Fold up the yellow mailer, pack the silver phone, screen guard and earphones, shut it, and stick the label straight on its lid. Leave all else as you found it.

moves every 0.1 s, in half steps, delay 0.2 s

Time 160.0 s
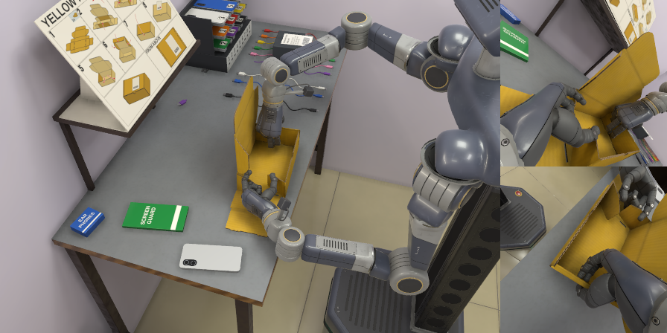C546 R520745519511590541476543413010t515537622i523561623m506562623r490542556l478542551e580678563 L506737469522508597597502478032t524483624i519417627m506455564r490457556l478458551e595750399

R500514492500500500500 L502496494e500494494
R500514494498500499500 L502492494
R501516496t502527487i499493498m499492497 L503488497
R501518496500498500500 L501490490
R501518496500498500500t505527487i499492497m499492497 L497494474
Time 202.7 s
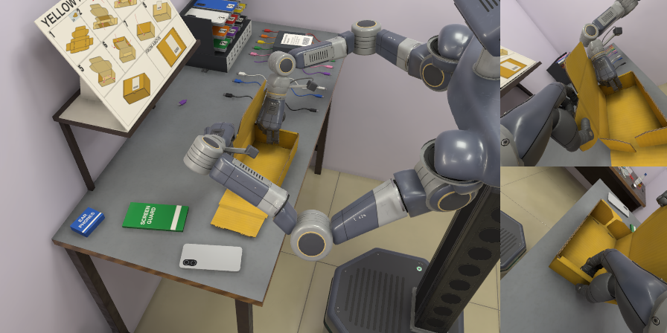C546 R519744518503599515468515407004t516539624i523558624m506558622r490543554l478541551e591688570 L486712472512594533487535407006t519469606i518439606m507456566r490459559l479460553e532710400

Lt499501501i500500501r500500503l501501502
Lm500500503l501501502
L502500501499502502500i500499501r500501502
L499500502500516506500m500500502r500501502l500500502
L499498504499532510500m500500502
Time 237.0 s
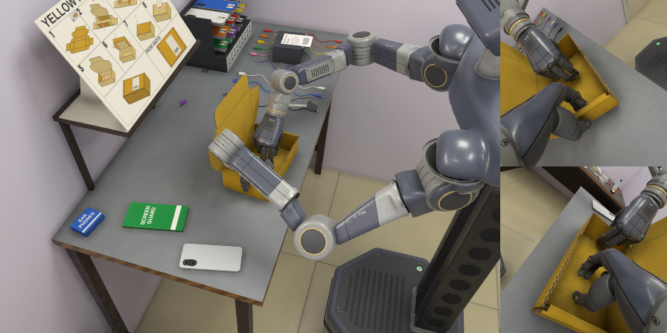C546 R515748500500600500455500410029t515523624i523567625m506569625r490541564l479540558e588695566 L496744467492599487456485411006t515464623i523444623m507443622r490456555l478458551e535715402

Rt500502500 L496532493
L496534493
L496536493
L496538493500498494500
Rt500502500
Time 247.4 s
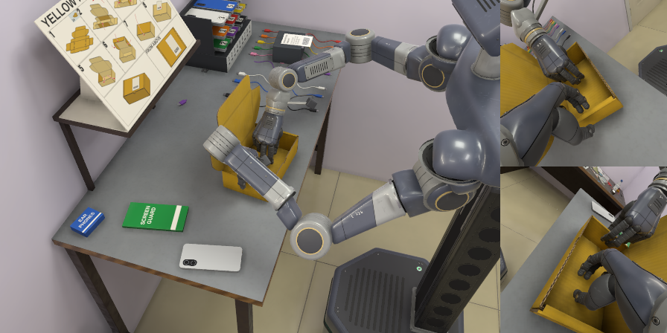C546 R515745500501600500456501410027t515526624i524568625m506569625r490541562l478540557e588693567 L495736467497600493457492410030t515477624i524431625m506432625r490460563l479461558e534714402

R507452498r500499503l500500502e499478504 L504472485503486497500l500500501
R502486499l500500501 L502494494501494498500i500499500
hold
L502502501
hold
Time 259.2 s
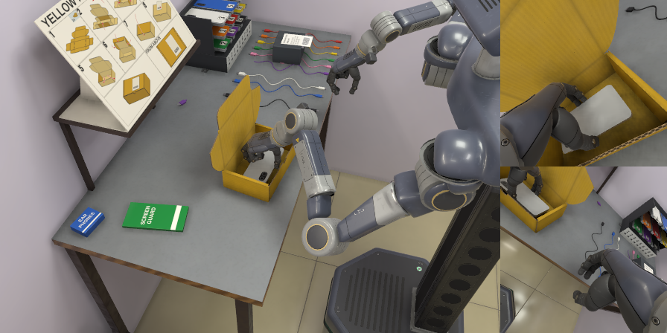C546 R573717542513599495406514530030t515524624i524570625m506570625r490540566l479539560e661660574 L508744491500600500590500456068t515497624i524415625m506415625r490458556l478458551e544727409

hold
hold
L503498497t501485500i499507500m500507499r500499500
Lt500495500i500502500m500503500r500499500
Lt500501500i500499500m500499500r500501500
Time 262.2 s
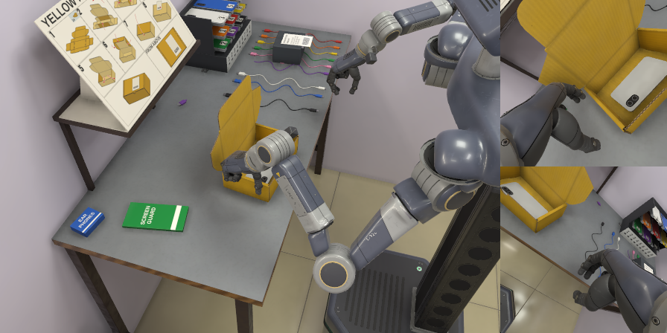C546 R573717541513599495406514530030t515524624i524570625m506570625r490540566l479539560e661660574 L493728454500600500574500433084t515503624i524404625m506404625r490460566l479461559e546724386

L466500415499520502500
L467502413500520500500
L467502413500518500500
L467502413500518500500
L469502414498520499500
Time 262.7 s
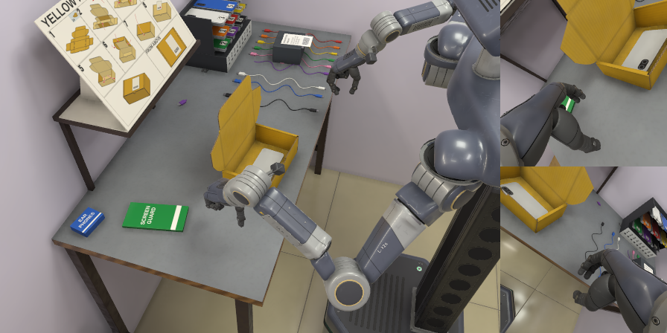C546 R573717541513599495406514530030t515524624i524570625m506570625r490540566l479539560e661659574 L483729431500600501560500420084t515503624i524404625m506404625r490460566l479461559e549723376

L468500416498520501500
L469500420499518502500
L481500451500512500500e492474485
hold
hold
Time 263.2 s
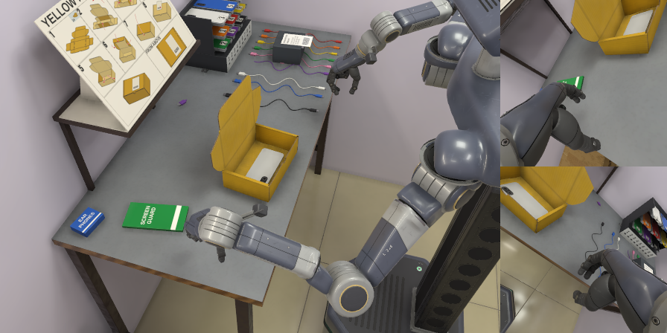C546 R573717541513599496406514530030t515524624i524570625m506570625r490540566l479539560e661659574 L474729408500600500544500410084t515503624i524404625m506404625r490460566l479461559e547715370

hold
hold
hold
hold
hold
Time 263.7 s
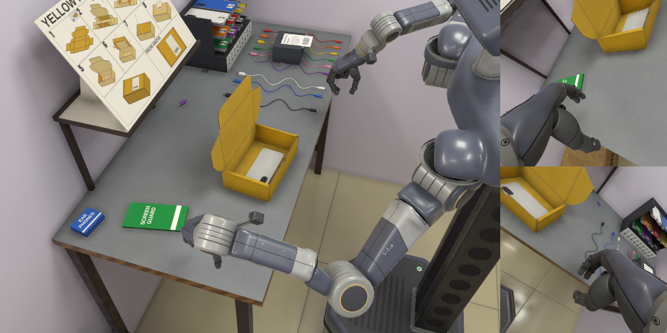C546 R573717541513599496406514530030t515524624i524570625m506570625r490540566l479539560e661659574 L473729406500600500542500409084t515503624i524404625m506404625r490460566l479461559e547714369

hold
hold
Re493528508
Re490550514
Re491540510
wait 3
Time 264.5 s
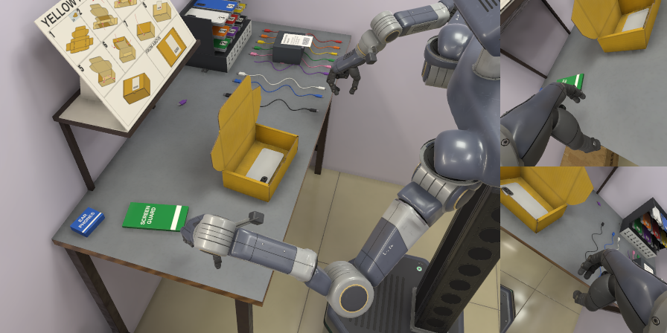C546 R573717541513599495406514530030t515524624i524570625m506570625r490540566l479539560e660667576 L473730406500600500542500409084t515503624i524404625m506404625r490460566l479461559e547714369

hold
B500502497
B501510488
B502521475
B503532462
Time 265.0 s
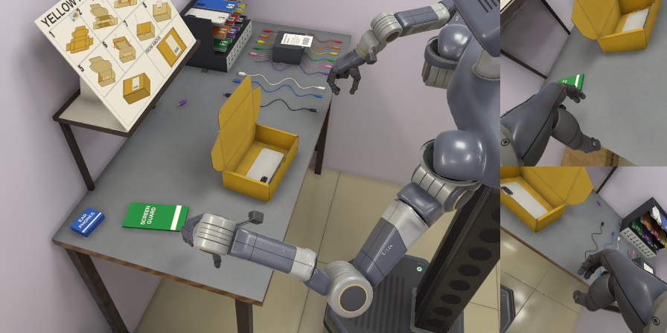C546 R574717541513599495406514531030t515524624i524570625m506570625r490540566l479539560e660667576 L472729407500600500542500409084t515503624i524404625m506404625r490460566l479461559e547714369

B505542450
B507550440
B508556433
B508558429
B508559428
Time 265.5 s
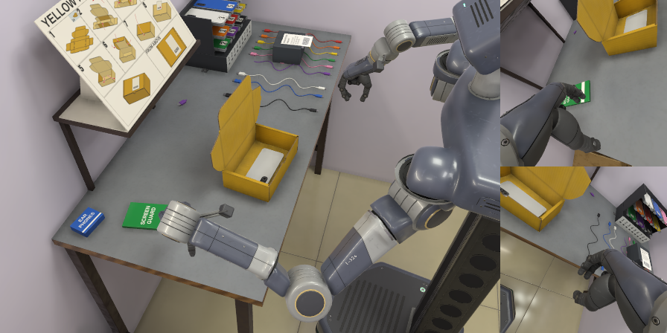C546 R581717531512599493413514547030t515524624i524570625m506570625r490540566l479539560e671667553 L457729417500600500525500403084t515503624i524404625m506404625r490460566l479461559e526714367

B508558429
B508555434
B507549440
B506542449
B504532461
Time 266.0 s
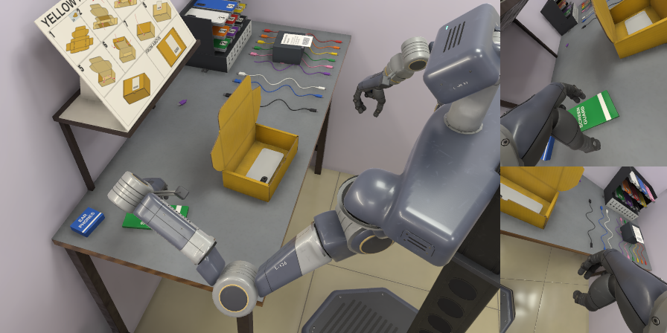C546 R588717514510599490429514569030t515524624i524570625m506570625r490540566l479539560e681667511 L438730437500600500498500400084t515503624i524404625m506404625r490460566l479461559e491714370

B502522474
B501510487
hold
hold
hold
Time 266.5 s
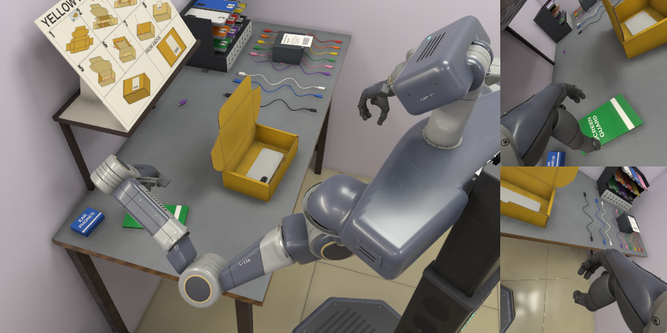C546 R589717507509599489437514576030t515524624i524570625m506570625r490540566l479539560e682667489 L432730447500600500487500401084t515503624i524404625m506404625r490460566l479461559e475714376

hold
hold
L496538499t500506500i500494500m500494500
L496574501t500508499m500491500
L498578501500498500500
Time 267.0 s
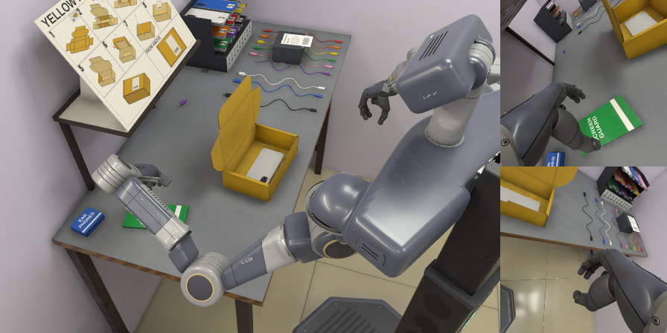C546 R590717507509599489436514576030t515524624i524570625m506570625r490540566l479539560e682667490 L432730447500600500487500401084t515503624i524404625m506404625r490460566l479461559e475714376

L498564501i500497499
L500550500
L501536498
L501520498
hold
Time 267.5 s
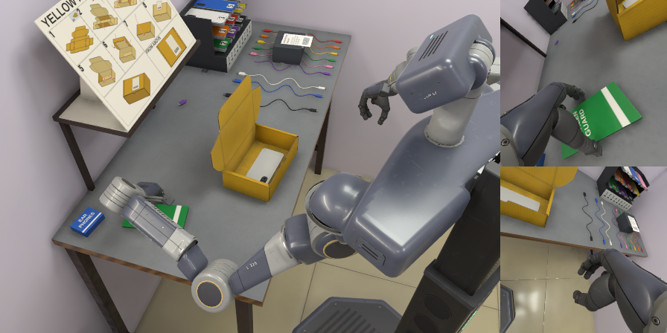C546 R590717507509599489437514576030t515524624i524570625m506570625r490540566l479539560e681667490 L431749447500600500488500401096t515510623i524396625m506395626r490460566l479461559e480722376

hold
hold
hold
hold
hold
Lt500492501i500506501m500505500
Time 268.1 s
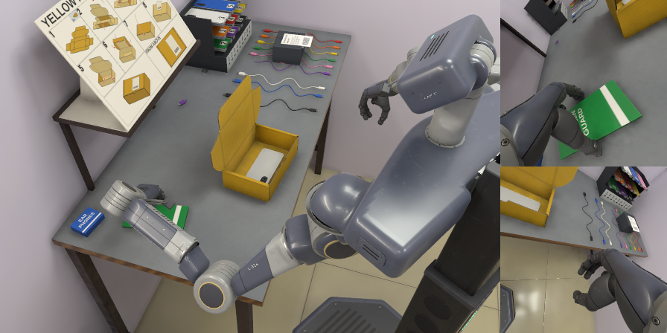C546 R590717507509599489436514576030t515524624i524570625m506570625r490540566l479539560e681667490 L431750447500600501488501401096t515510623i524395624m506395625r490460566l479461559e481723376

Lt500491501i500508501m500506500
Lt500492501i500507501
Lt500493500i500505500m500507501
Lt500493500i500505500m500507501
Lt500493500
Lt500498500i500499500m500507501
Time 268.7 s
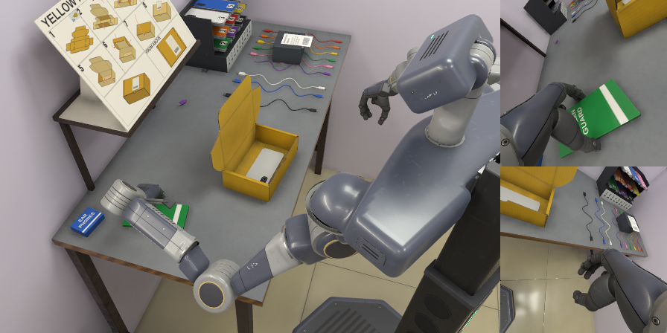C546 R590717507509599489437514576030t515524624i524570625m506570625r490540566l479539560e681667490 L431750448500600501488501401087t515503624i524404625m507397624r490460566l479461559e481722376

hold
hold
Lt500497501i500502501m500502501
Lt500492501i500504501m500504501
Lt500487501i500506501m500506501r500500497l500500497
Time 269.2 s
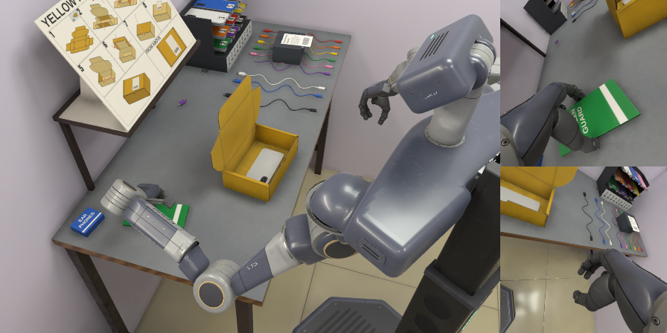C546 R590717507509599489437514576030t515524624i524570625m506570625r490540566l479539560e681667490 L431750448500600501488501401086t515501624i524403625m507398625r490460566l479461559e481722376

Lm500507501l501500497
L501498498r500500497
L502488499r500500497l501499498
L506472495t501491501i499508501l500500498
L510456495
L518442489m500502500r500500497l500500498e489484488
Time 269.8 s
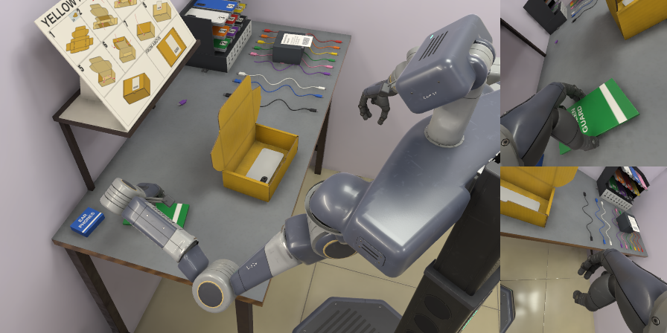C546 R590717507509599489437514576030t515524624i524570625m506570625r490540566l479539560e681667490 L431748447500600500488500401080t515498624i524403625m507402626r490460562l479460556e480722376

L527432485
L535428481
L538428476500496500500m500501500r500499498l500499498
L545444467500488500500
L552460459501482498500
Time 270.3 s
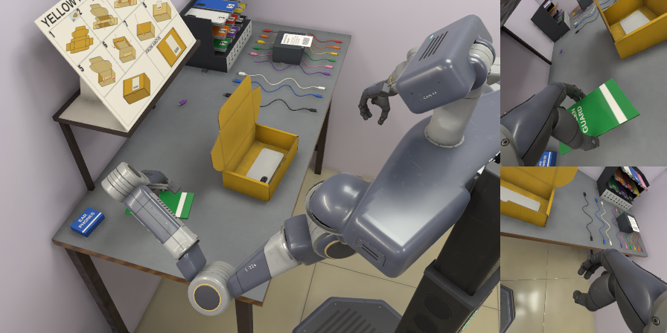C546 R590717507509599489437514576030t515524624i524570625m506570625r490540566l479539560e681667490 L438731444500600500489500401080t515498625i524404625m507402626r490460559l479460553e478719373

L565464456501476498500t502491500r499499499l500499499
L576466460500472500500e525518457
L586478462498470499500e528514446
L590492464499470498500r500499499e532512441
L590498470501470498500e532506439
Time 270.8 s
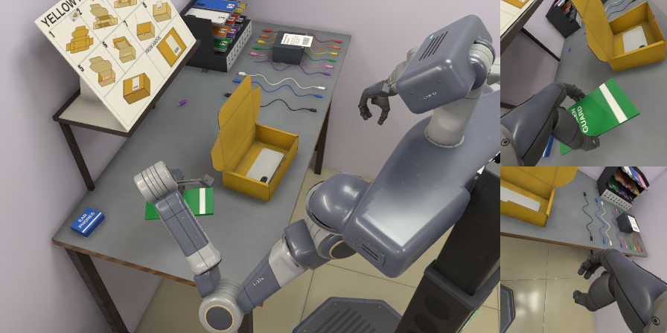C546 R590717507509599489437514576030t515524624i524570625m506570625r490540566l479539560e681667490 L455720433499600500510500401080t516498624i524403625m507402625r490458557l478458551e484724365

L588500478501470498500e526498447
L578500504499466498500e501488473
L565500534499460498500e470472502
L553500561500454500500e440450535
L546500578501450498500e415426569
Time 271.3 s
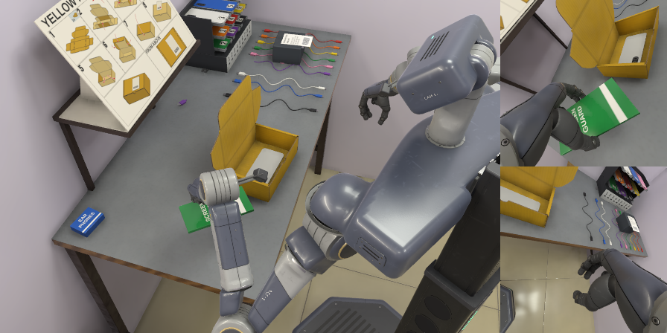C546 R590717507509599489437514576030t515524624i524570625m506570625r490540566l479539560e681667490 L478720430500600500541500409080t516498624i524403625m507402625r490457556l478458551e490724351

L544498586501448498500e406402600
L544498586502448499500e422392625
L544498586502450501500e446394643
L544498586502456501500e475400649
L543502588502468499500t500491501e499408633
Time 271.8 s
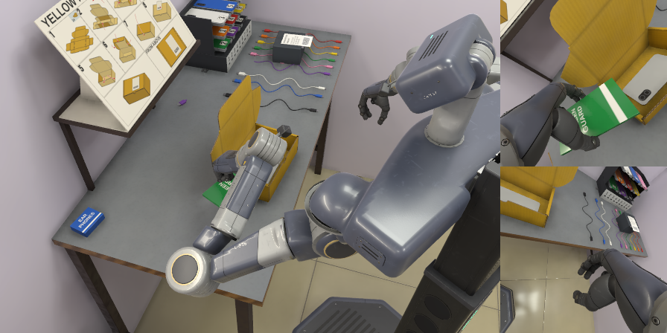C546 R590717507509599489437514576030t515524624i524570625m506570625r490540566l479539560e681667490 L490720452500600499578499437080t516498624i524403625m507402625r490457556l478458551e469702373

L541506587501480498500e515416615
L540508585501490498500e522420596
L540508585e533430587
L538508586e537460580
L535508579502500501500e539488572
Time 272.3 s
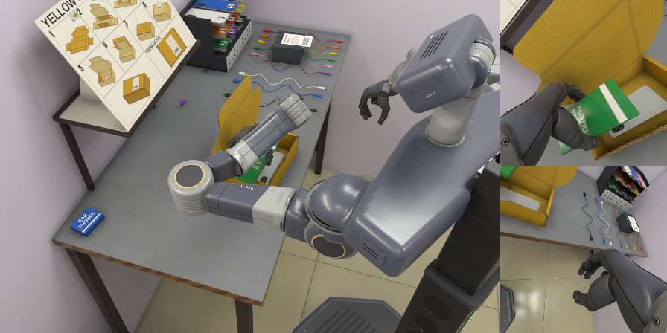C546 R590717507509599489437514576030t515524624i524570625m506570625r490540566l479539560e681667490 L501722476500600499590499456081t515498625i524404625m507402625r490457556l478458551e469677407

L522506546e525502543
L507502512
hold
hold
hold
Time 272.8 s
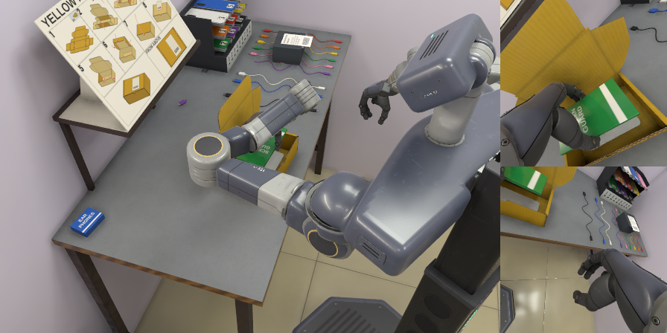C546 R590717508509599489437514576030t515524624i524570625m506570625r490540566l479539560e681667490 L508724490500600499590500456081t515498625i524404625m507402625r490457556l478458551e477672422

hold
L500532500
L498564499
L497572497
L496564499e502530501
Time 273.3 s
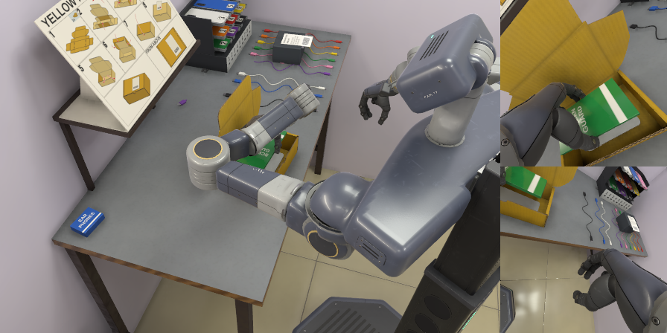C546 R590717507509599489437514576030t515524624i524570625m506570625r490540566l479539560e682667490 L507729490500600500590500456081t515498625i524404625m507402625r490457556l478458551e477674422

L498550499e502522501
L501538498e502518501
L501530496e502514501
L501526496e502512501
L501514498
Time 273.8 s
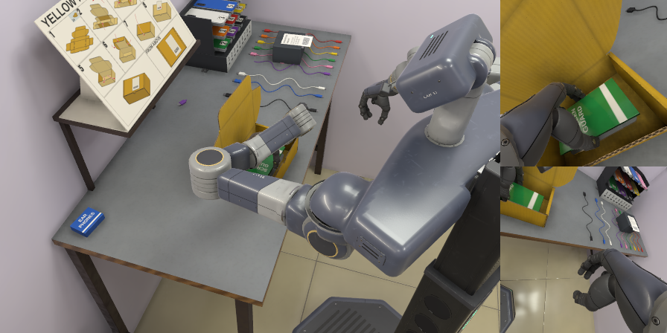C546 R590717507509599489437514576030t515524624i524570625m506570625r490540566l479539560e681667490 L507744491500600500590500456081t515498625i524404625m507402625r490457556l478458551e477682422

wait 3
Lt500495500i499504501m500501500
Lt499500500i500501500m500501500
Lt500502500i500499500m500498500
Lt500503500i500497500m500497500
Lt501503500i500496500m500495500
Lt500507500i500496500m500495500r500501502l500501501
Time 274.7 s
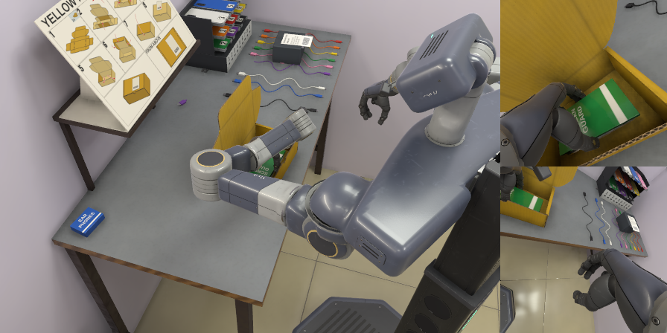C546 R590717507509599489436514576030t515524624i524570625m506570625r490540566l479539560e682667490 L507746491500600500590500456083t515500624i524403625m507402625r490457556l478458551e477684422

Lm500499500r500503503l500500503
L499500498r500502506l501502505
L499492498t500501500r500501504l500501503
L499478498r500500503l501503504
L501462498r500500502
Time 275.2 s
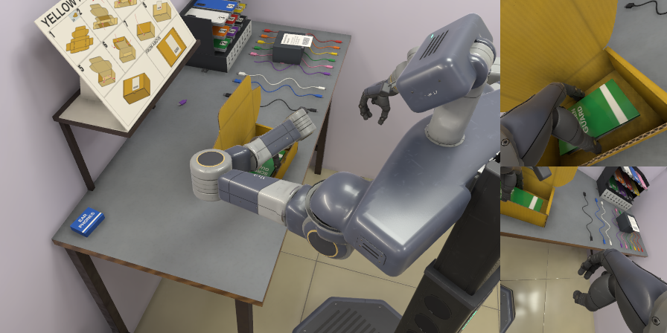C546 R590717507509599489437514576030t515524624i524570625m506570625r490540566l479539560e682667490 L507746491500600500590500456095t515508624i524397625m507397626r490460559l478459554e477684422

L501448498r500500502l501501503
L501436496r500500502e496466499
L499426496r500500502e498458501
L490438476r500500502l500499501e489468482
L474466440e469484447
